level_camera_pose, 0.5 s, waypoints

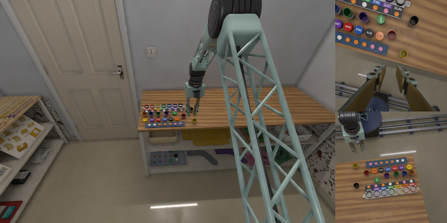R 180 708 870, 0 100 -2, 98 0 20, 35. Camera 870, 0 62 78, 100 0 0
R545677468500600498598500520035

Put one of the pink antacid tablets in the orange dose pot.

R528688479500600500597500526029
